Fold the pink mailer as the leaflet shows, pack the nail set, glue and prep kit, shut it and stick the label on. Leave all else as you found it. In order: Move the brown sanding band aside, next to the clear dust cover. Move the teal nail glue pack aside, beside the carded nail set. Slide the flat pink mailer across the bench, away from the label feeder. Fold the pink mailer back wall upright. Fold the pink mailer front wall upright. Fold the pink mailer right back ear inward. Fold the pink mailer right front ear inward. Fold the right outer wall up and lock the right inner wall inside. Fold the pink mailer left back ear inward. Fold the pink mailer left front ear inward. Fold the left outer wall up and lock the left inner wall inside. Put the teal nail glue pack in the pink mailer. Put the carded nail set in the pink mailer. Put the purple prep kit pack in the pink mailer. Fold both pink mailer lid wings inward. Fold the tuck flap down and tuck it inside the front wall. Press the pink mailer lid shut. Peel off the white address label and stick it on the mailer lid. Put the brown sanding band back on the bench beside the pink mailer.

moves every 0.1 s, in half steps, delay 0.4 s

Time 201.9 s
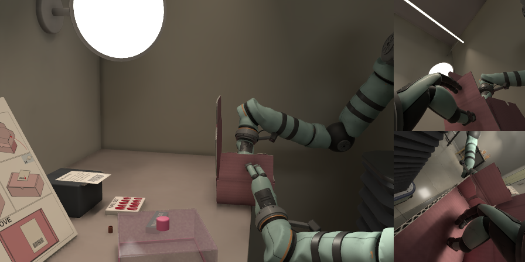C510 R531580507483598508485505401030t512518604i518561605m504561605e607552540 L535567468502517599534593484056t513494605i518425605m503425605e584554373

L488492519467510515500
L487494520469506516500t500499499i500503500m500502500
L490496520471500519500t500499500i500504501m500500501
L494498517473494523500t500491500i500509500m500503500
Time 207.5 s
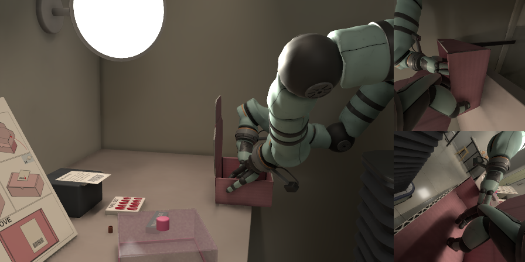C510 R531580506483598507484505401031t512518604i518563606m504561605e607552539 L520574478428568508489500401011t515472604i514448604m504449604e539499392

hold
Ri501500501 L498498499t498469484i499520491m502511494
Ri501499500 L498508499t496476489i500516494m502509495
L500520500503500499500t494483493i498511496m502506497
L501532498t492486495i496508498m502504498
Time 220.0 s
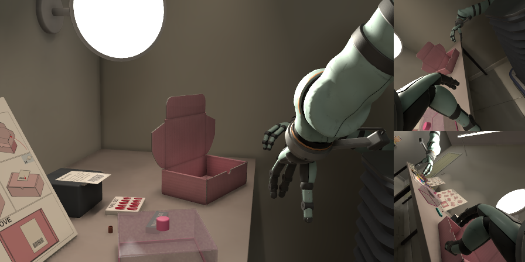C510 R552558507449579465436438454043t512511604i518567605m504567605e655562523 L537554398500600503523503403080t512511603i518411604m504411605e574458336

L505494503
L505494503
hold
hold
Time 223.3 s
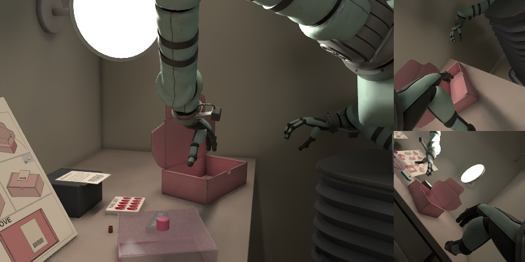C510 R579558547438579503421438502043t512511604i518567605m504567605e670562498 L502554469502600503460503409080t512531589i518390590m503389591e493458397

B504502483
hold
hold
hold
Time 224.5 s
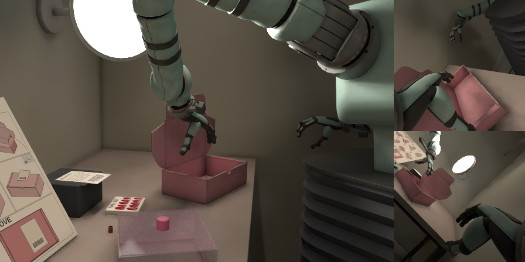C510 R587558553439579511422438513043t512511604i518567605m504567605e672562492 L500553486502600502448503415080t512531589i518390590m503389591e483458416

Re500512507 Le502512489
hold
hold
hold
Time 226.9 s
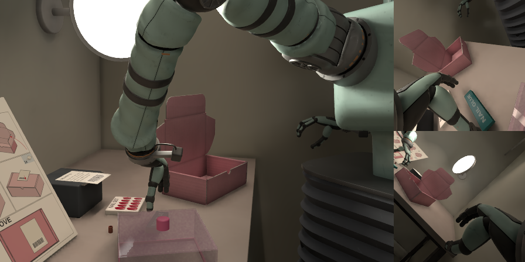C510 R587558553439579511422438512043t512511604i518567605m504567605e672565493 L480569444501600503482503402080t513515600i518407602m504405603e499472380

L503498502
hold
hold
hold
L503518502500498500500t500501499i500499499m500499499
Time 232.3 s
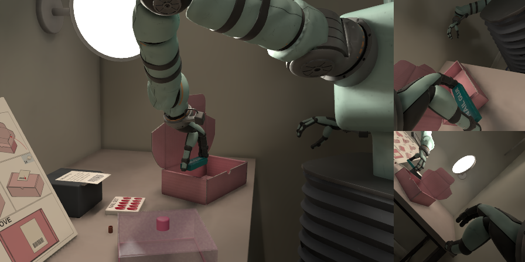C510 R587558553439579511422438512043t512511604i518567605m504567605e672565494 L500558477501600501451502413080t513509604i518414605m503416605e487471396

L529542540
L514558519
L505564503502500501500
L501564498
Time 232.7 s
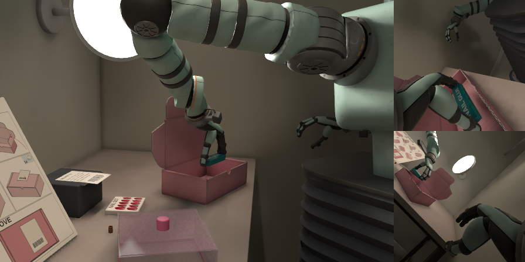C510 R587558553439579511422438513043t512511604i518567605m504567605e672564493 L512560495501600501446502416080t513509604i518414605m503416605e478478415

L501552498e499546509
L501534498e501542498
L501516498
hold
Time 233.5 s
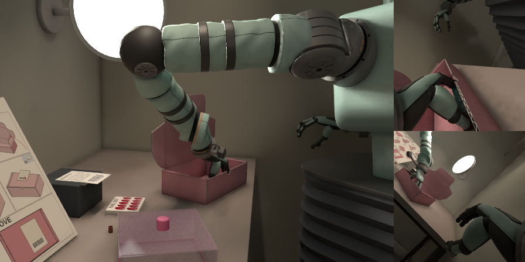C510 R587558553439579511422438512043t512511604i518567605m504567605e672565493 L514581499501600502445502417080t513509604i518414605m503416605e476495426

L501498498
L502498497
Lt499486503i499507502m501508501
hold
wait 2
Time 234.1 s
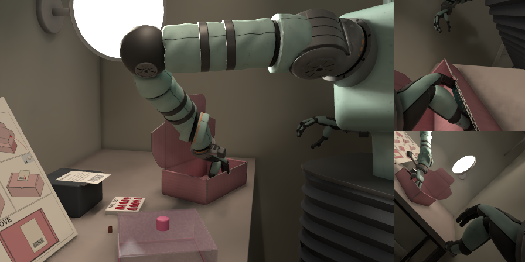C510 R587558553439579511422438512043t512511604i518567605m504567605e672565493 L514581499501600502445502417080t513509604i518414605m503416605e476495426

Lt500493502i500504501m500504500
Lt500499500i501500500m500500499
Lt500501500i500499500m500499500
Li500498499m500498500
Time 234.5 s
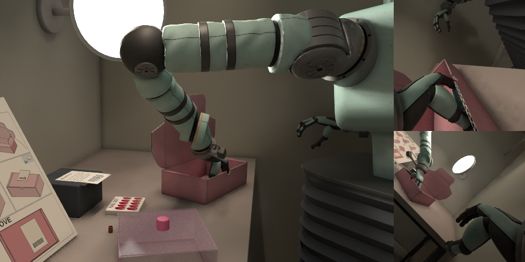C510 R587558553439579511422438512043t512511604i518567605m504567605e672565493 L514581499501600502445502417080t512509604i517413605m504416605e476495425

Lt500501500m500498501
Lt500501500i500497499m500497501
Lt501502499i500494497m500495499
Li500493496
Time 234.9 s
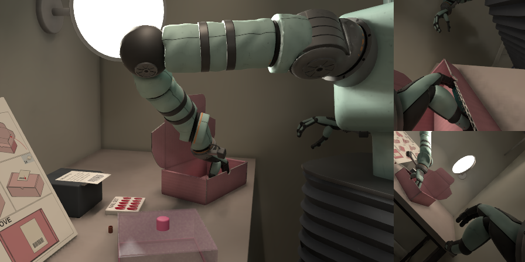C510 R587558553439579511422438512043t512511604i518567605m504567605e672565493 L514581499501600502445502417080t512511603i518412605m504415605e476495425

Lt501500500i500497498
Lt500499500i500499499
Li500500499
hold
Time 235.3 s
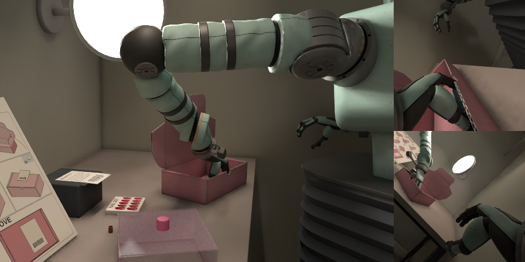C510 R587558553439579511422438512043t512511604i518567605m504567605e672565493 L514581499501600502445502417080t512513602i518410604m504411605e476495425

L501498498
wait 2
L503462499i500496498
L501426498
L499414494i500497498
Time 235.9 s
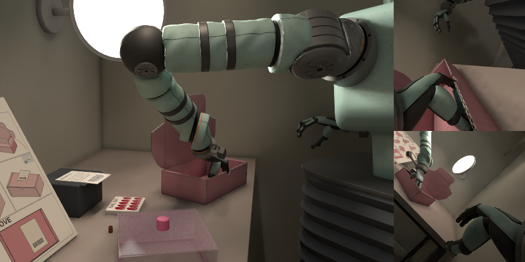C510 R587558553439579511422438512043t512511604i518567605m504567605e672565493 L514581499501600502445502417080t513513602i518412604m504408604e476495425

L491416487t500502499i500495497m500498499
L472434470502496501500t500507496i500489494m500493496
L451458450502490504500
L436476433501486506500
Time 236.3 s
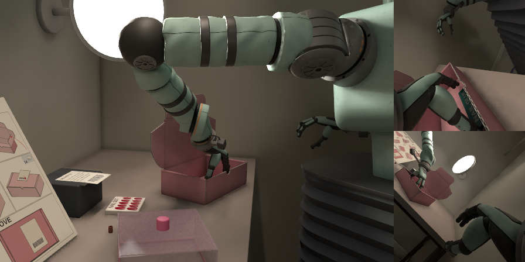C510 R587558553439579511422438512043t512511604i518567605m504567605e672565493 L514571498501600502445502416080t513513602i517411604m504408604e476487421

L427486425501486506500t500501499
L425492421501486506500i501496497
L424494423500486507500
L424494423500486507500
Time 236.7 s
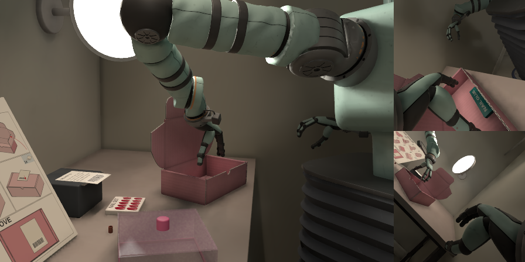C510 R587558553439579511422438513043t512511604i518567605m504567605e672565493 L507559492499600503448503414080t513518599i517406602m504403601e479479411

L424494423502484508500
L425496428502484508500
L425500443502484508500
L430516479502480511500
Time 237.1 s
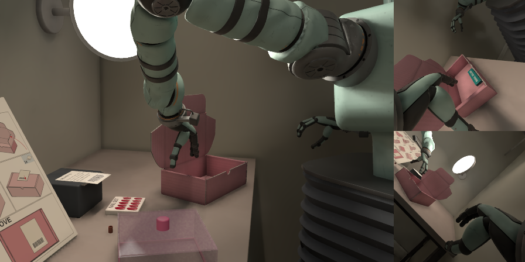C510 R587558553439579511422438512043t512511604i518567605m504567605e672565494 L488557473494600504459501409080t513519598i518403601m504401600e490469392

L440534516503472514500
L451556535503468514500
L463566540505470515500
L481542526504482509500
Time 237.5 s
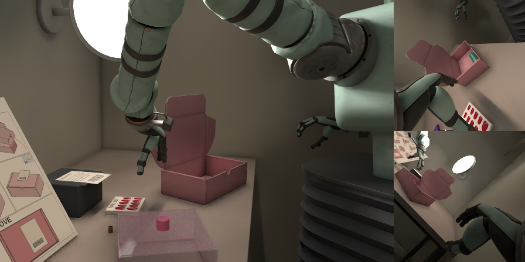C510 R587558553439579511422438512043t512511604i518567605m504567605e672565494 L470558459487599505472501404080t513519598i518403601m504401600e493467389

hold
L504496500501500503500
L504496500
hold
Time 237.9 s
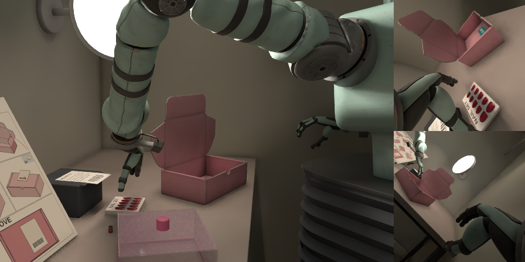C510 R587558553439579511422438513043t512511604i518567605m504567605e672565494 L460569465478597504491502400080t513519598i518403601m504401600e487473395

Li500497498
hold
hold
hold
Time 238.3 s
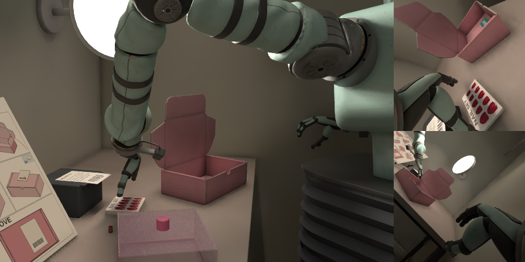C510 R587558553439579511422438512043t512511604i518567605m504567605e672565494 L459571466476597504494502400080t513519598i518403601m504401600e486474397

L504494500
hold
hold
hold
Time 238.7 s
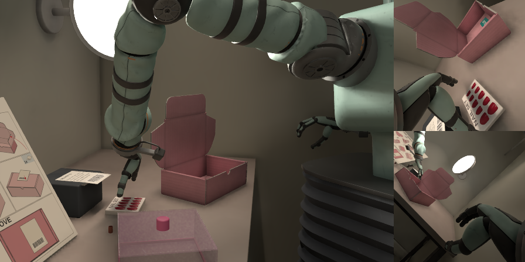C510 R587558553439579511422438512043t512511604i518567605m504567605e672565494 L459571467476597504494503400080t513519598i518403601m504401600e486474397

L504518500
L506538499
L507538497
L505530496
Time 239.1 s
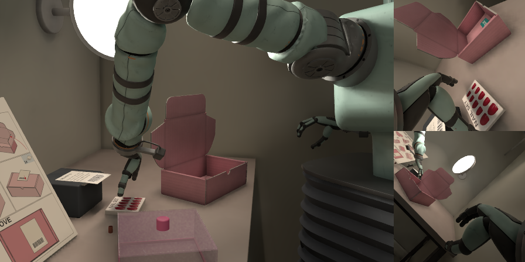C510 R587558553439579511422438512043t512511604i518567605m504567605e672565494 L459571467476597504494503400080t513519598i518403601m504401600e486474397

L504526498
L503520499
L503510499
Li500497498
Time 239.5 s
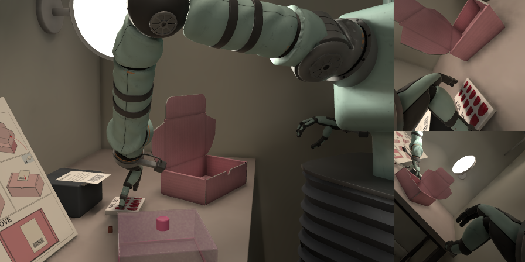C510 R587558553439579511422438512043t512511604i518567605m504567605e672565494 L460579466476597504494502400080t513519598i518403601m504401600e484481398

hold
Lt500498502i500506503m500503502
Lt500496503i500512505m500505503
Lm500506503
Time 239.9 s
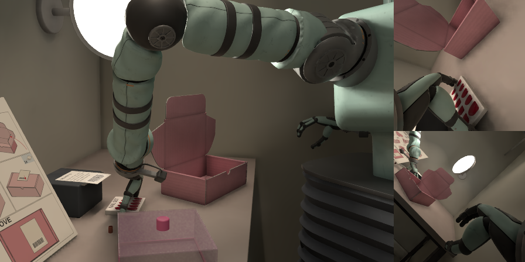C510 R587558553439579511422438512043t512511604i518567605m504567605e672565494 L460582466476597504494502400080t513519598i518403601m504401600e483484398

Lt500497502m500506503
L501496498t500498501i500499500m500505503
Li500499500m500505502
Lm500505501
Lm500505500
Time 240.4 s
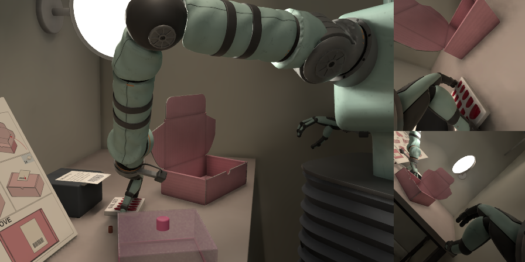C510 R587558553439579511422438512043t512511604i518567605m504567605e672565494 L460582466476597504494503400080t513517600i518412605m504407603e483484398

Lm500504500
Lm499500500
Lt500493502i500503501
Lt500488503i500506502m500502500
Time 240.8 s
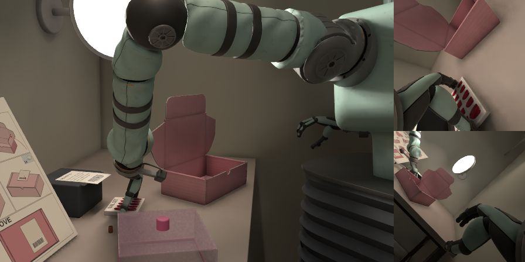C510 R587558553439579511422438512043t512511604i518567605m504567605e672565494 L460582466476597504494503400080t513515601i518410604m504413605e483484398

Lt500486504i500508503m500505501
Lt500489503i500510503m500507501
L502496501
Lt500488503i500508502m500505500
L503496499t500487503
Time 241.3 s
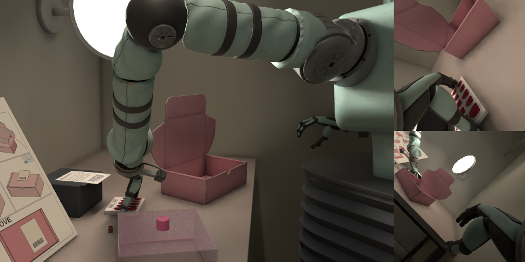C510 R587558553439579511422438512043t512511604i518567605m504567605e672565494 L460582466476597504494502400080t513512602i518410604m503412605e483484398

hold
L501496498
hold
hold
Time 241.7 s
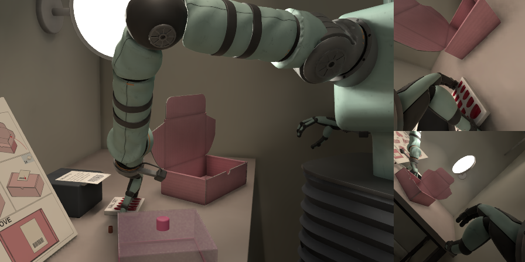C510 R587558553439579511422438512043t512511604i518567605m504567605e672565494 L460582466476597504494503400080t512513602i518412604m503414606e483483398

L503496499
hold
L508482495
L521458490500502500500
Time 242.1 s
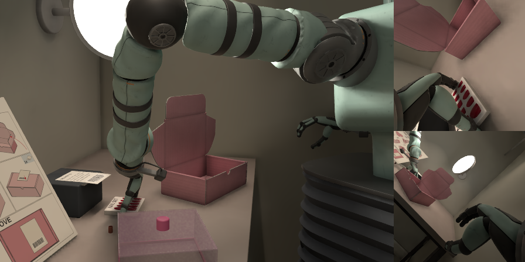C510 R587558553439579511422438512043t512511604i518567605m504567605e672565494 L460582466476597504494503400080t513513602i518411604m503414606e483483398

L533442485500508500500
L540438485500518500500
L544438490500524500500
L556442509500528500500
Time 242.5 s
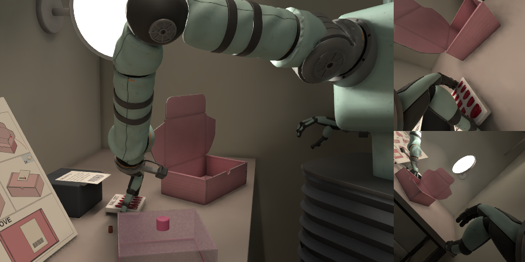C510 R587558553439579511422438512043t512511604i518567605m504567605e672565494 L461579466476597504493503400080t513513602i518411604m503414606e484482397

L566448530501528498500e511470502
L564462545501522498500
L569468559501522498500
L561478565500518500500
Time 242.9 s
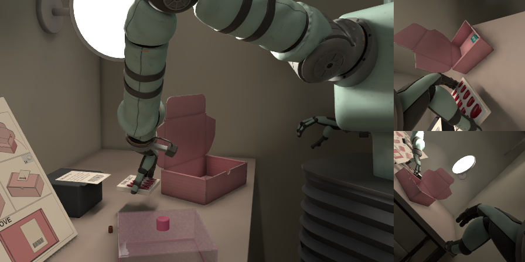C510 R587558553439579511422438512043t512511604i518567605m504567605e672565494 L472565464477597508477502403080t513513602i518411604m503414605e490469391

L555488578500516500500e473604497
L553496588502516501500e466636512
L551498592502518501500e470632540
L554500594502520501500t499489502i499508502m501505500e472610570
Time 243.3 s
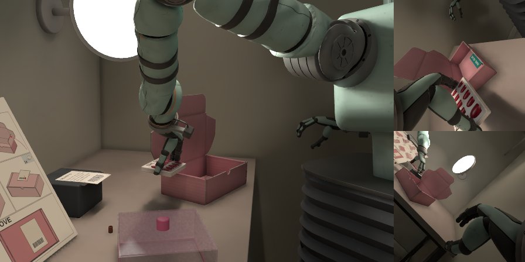C510 R587558553439579511422438513043t512511604i518567605m504567605e672565494 L485559476479597511462502408080t513513602i518411604m503414605e489472393

L551506587502518501500
L543520570500514500500
L528544542500508500500
L514562516
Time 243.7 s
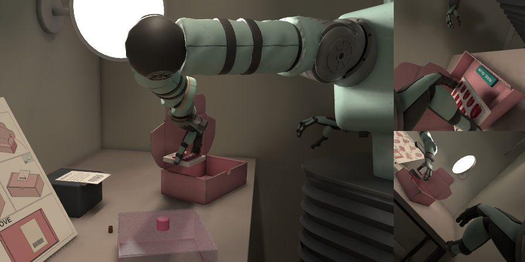C510 R587558553439579511422438512043t512511604i518567605m504567605e672565494 L497559496480597514450502414080t513513602i518411604m503413605e482500401

L505568503
L501564498
L501550498e509524501
L501532498
